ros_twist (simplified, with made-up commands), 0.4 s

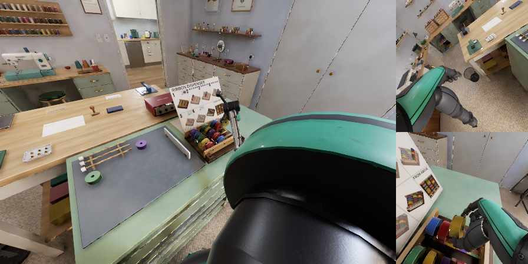R 409 -681 115, 43 -9 -90, -20 -98 0, 33, tips 15 14 124, 15 78 125, 7 45 63, -10 43 56, -22 42 51. L 396 451 455, 0 0 -100, -100 0 0, 96, tips 15 12 123, 21 -106 124, 4 -106 125, -13 -107 122, -28 -104 102. Base. Head -48 37. Camera 102 -65 563, 50 -59 -63, -74 -67 4

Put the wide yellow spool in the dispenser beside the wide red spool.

right_twist: {linear: {x: 0.013, y: 0.001, z: -0.075}, angular: {x: -0.01, y: -0.03, z: 0.00}}
right_gripper: {position: 0.018}
right_thumb: {thumb_x: 0.000, thumb_y: 0.000, thumb_z: 0.000}
right_index: {index_x: 0.000, index_y: 0.000, index_z: 0.000}
right_middle: {middle_x: 0.000, middle_y: 0.000, middle_z: 0.000}
right_ring: {ring_x: 0.000, ring_y: 0.000, ring_z: 0.000}
right_little: {little_x: 0.000, little_y: 0.000, little_z: 0.000}
left_twist: {linear: {x: 0.000, y: 0.000, z: 0.000}, angular: {x: 0.00, y: 0.00, z: 0.00}}
left_gripper: {position: 0.096}
left_thumb: {thumb_x: 0.000, thumb_y: 0.000, thumb_z: 0.000}
left_index: {index_x: 0.000, index_y: 0.000, index_z: 0.000}
left_middle: {middle_x: 0.000, middle_y: 0.000, middle_z: 0.000}
left_ring: {ring_x: 0.000, ring_y: 0.000, ring_z: 0.000}
left_little: {little_x: 0.000, little_y: 0.000, little_z: 0.000}
cmd_vel: {linear: {x: 0.000, y: 0.000}, angular: {z: 0.000}}
head: {pan: 0.00, tilt: 0.00}
